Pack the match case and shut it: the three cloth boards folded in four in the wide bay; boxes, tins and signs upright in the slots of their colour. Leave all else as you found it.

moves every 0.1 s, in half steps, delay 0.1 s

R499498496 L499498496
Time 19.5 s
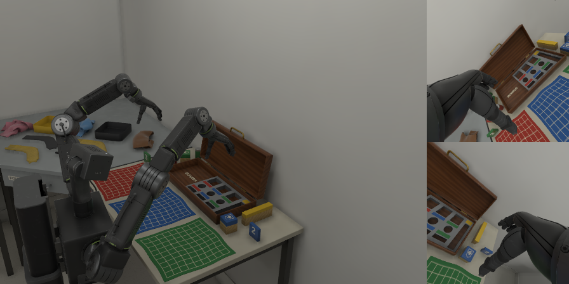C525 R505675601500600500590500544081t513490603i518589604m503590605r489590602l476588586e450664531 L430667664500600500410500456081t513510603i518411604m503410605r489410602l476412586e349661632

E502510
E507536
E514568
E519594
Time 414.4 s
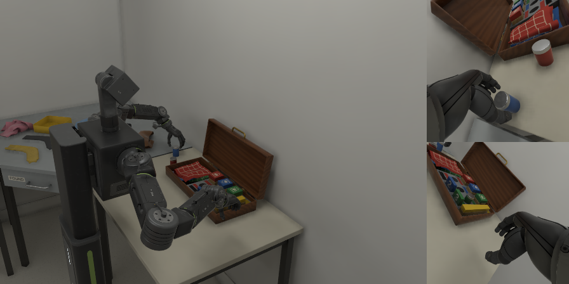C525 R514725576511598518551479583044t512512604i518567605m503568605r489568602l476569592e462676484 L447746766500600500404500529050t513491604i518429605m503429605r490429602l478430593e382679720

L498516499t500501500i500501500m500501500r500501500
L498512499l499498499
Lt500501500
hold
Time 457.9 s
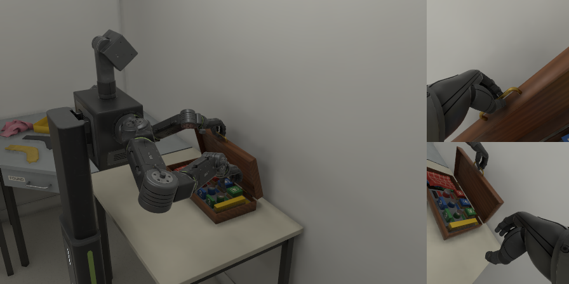C525 R514693576511598518551479583044t512512604i518567605m503568605r489568602l476569592e462644484 L509690678540588525425547454003t513468604i517453605m503452605r489452602l476455592e410695683

L449514469503500492500e455536470
L450516470504500493500r501504498e452544456
L450518470504500493500e450546445
L451520473504500493500e446544443
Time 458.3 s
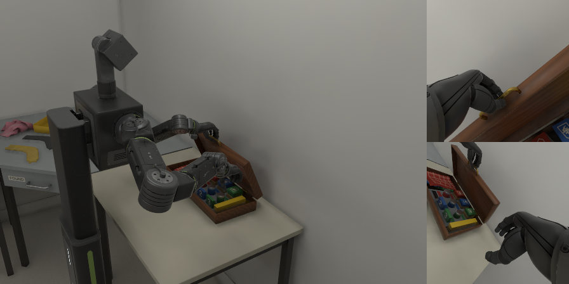C525 R514693576511598518551479583044t512512604i518567605m503568605r489568602l476569592e462644484 L501693673544586526427551455003t513468604i517453605m503452605r489452602l476455592e402701680

L453522474504500493500r500503499e446540440
L455522473504498493500m500501500r500502499e444536439
L460520476504498493500e449532440
L464520479r500503499e454522450
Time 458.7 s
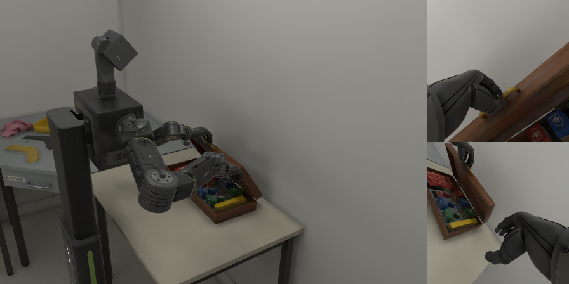C525 R514693576511598518551479583044t512512604i518567605m503568605r489568602l476569592e462644484 L494696669547584528429555456003t513468604i517453605m503453605r490452602l476455592e393708670

L474514485502500497500e468514469
L482506491
L491500496
Lt500489496
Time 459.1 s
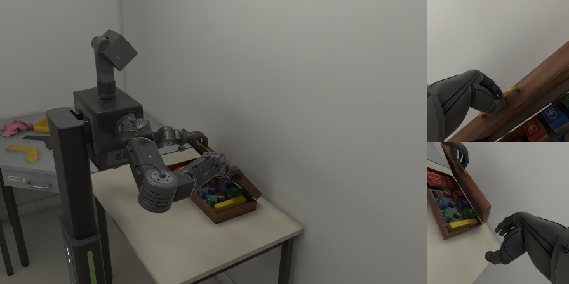C525 R514693576511598518551479583044t512512604i518567605m503568605r489568602l476569592e462644484 L490699666549582530430557457003t512468604i517453605m503452605r489452602l476455592e387711664

hold
hold
L489502495
L481508490501500498500
R496498499 L474516485502500497500
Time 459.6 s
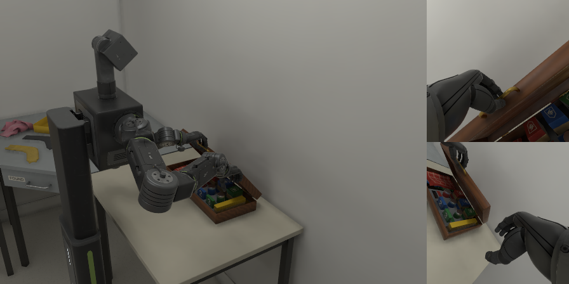C525 R514693576511598518551479583044t512512604i518567605m503568605r489568602l476569592e462644484 L490700666549582530430557457002t512467604i517453605m503452605r489452602l476455592e386711664

L468522484502500494500t501490496
L464528481503500492500
L461532479504500493500
L462536477504500493500
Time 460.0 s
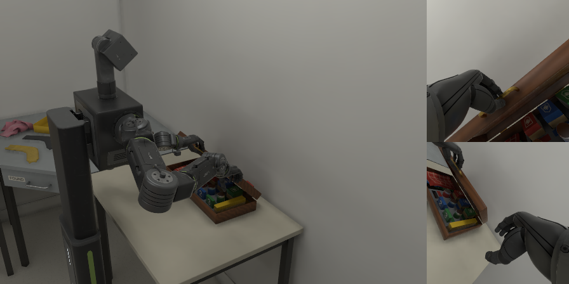C525 R514693576511598518551479583044t512512604i518567605m503568605r489568602l476569592e462644484 L486704664551580531432560458002t512467604i517453605m503452605r489452602l476455592e380712662

L462538477504500493500m500502499r501504498
L462542477503500492500
L464542479503500492500e453498488
L466544480504500493500r500503499e456496490
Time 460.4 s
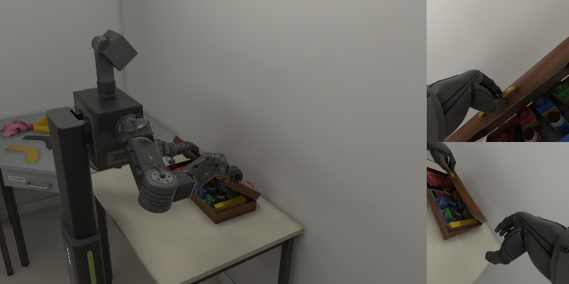C525 R514693576511598518551479583044t512512604i518567605m503568605r489568602l476569592e462644484 L480710660554577533434563459002t512467604i517453605m503453605r489452602l476455592e371712659

L467546481504500493500l500501500e461496491
L469548482504500493500e463494487
L471548483504500493500e467496488
L472550484503500492500t501490496e472496488
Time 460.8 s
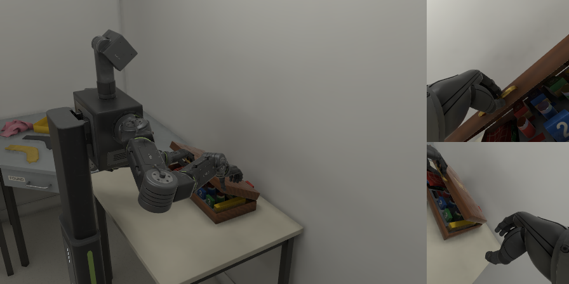C525 R514693576511598518551479583044t512512604i518567605m503568605r489568602l476569592e462644484 L475719657557574535437567461002t512467604i517453605m503453605r489452602l476455592e363711657

L474550485503500492500e475496491
L477550487
L479550488503500495500
L482546491503500495500
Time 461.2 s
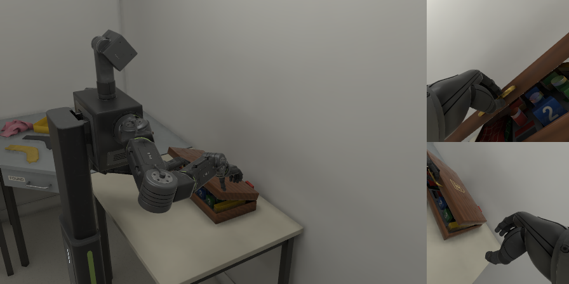C525 R514693576511598518551479583044t512512604i518567605m503568605r489568602l476569592e462644484 L472726655560571537439570463001t512467603i517453605m503453605r489452602l476455592e360710656

L484544492503498495500
L486540493502498494500
L487538494502500494500
L489536495502500494500i500502500
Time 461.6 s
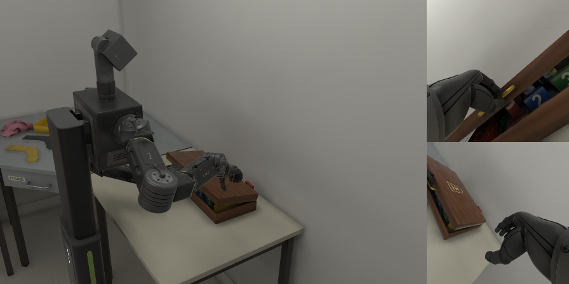C525 R514693576511598518551479583044t512512604i518567605m503568605r489568602l476569592e462644484 L470734654562568539442573464001t512467603i517453604m503453605r489452602l476455592e358710655

L491532496
L491530496501500496500t502490496
L492526497
L492522497502500497500
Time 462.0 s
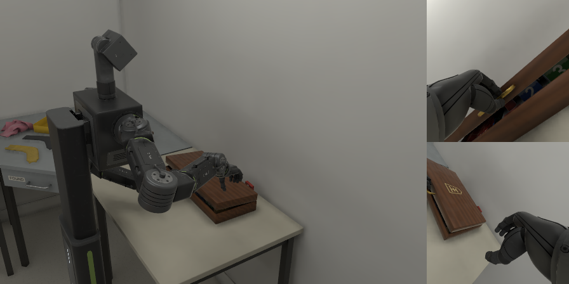C525 R514693576511598518551479583044t512512604i518567605m503568605r489568602l476569592e462644484 L469739653564566539443575465000t512466603i517453605m503453605r489453602l476455592e359710655

L494518498
L494516498
L496514499499500497500
hold
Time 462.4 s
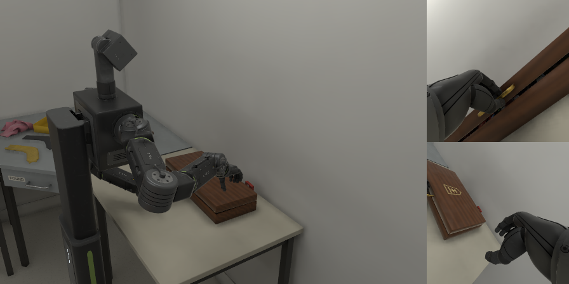C525 R514693576511598518551479583044t512512604i518567605m503568605r489568602l476569592e462644484 L469743653565565540444576466000t512466603i517453605m503453605r489452602l476455592e360711655

hold
hold
hold
R505508532500504500500t500501500r500499500l500499500
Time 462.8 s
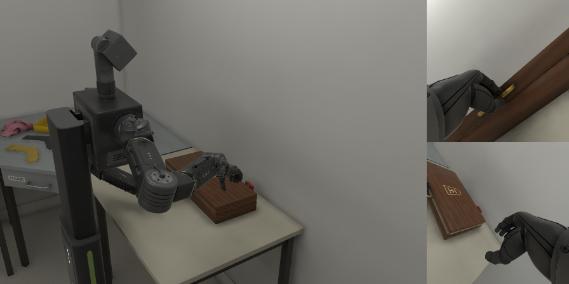C525 R514693576511598518551479583044t512512604i518567605m503568605r489568602l476569592e462644484 L469744653565564540445576466000t512466603i517454605m503453605r489453602l476455592e360711655

R514518562499508502500i500498500m500498500r500498500
R520526585497512501500t501505500m500499500l500499500
R522530594497512501500t500502500m500498500r500498500l500498500 Ll500501499
R523530596498514499500t500503500i500498500
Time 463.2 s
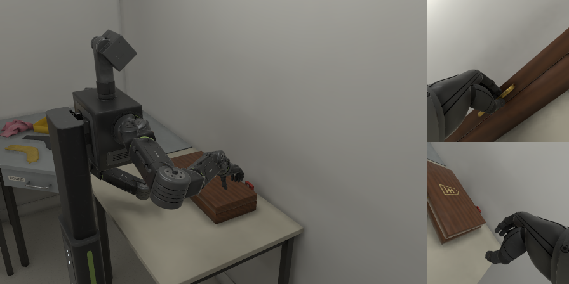C525 R516696583510598517555480582041t512513604i518566605m503567605r489566602l477569592e473643489 L469744653565565540445576466000t512466603i517454605m503453605r489453602l476455592e360711655

R523530596498514499500t500508499i500495500m500497500r500498500l500498500
R523530596500514500500t500501500i500499500m500500501e608480605 L496498499e501500498
R522528598499512502500t500505500i500497500m500498500r500498500l500498500e596492609 Le502500501
R522530598499512502500t500497501i501500500m500498500e583500614
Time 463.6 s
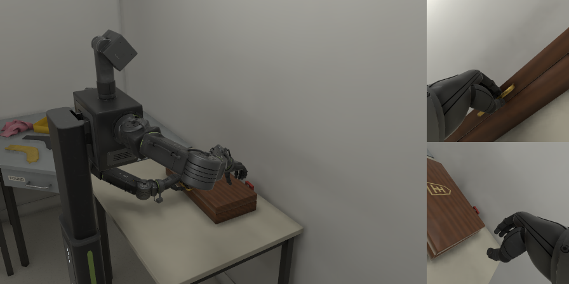C525 R521701599511598514561482577032t513519604i517563605m503565605r489565602l477566591e493637504 L469744653565565540445576466000t512466603i517454605m503454605r489453602l476455591e360711655

R520530600499514502500t500499500i500499500m500497500r500498500l500498500
R522530598500514500500t500498500
R522530598500514500500t500501500i500498500m500498500r500498500l500498500 Lm501500500
R523528596498514499500t500505500i500498500m500499500
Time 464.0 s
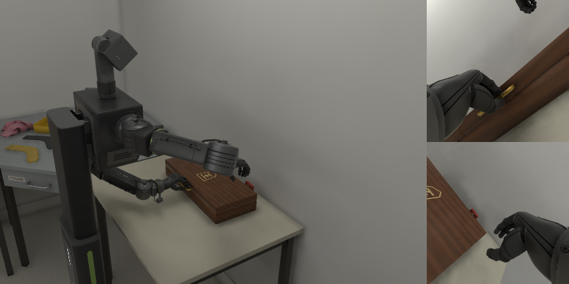C525 R525707615511599512566484573033t512517604i518562605m503563605r489563602l477564591e506638522 L469744653565565540445576466000t512466603i517454605m503454605r489453602l476455591e360711656

R523528596498512499500t500501500i500498500m500497500r500498500l500498500
R523530596497512501500t500503500i500498500
R523530596499514502500t501508498i500495499m500496499r500498500l500498500e519520613
R521530595499514502500t500502500i500499500m500499500e512520613
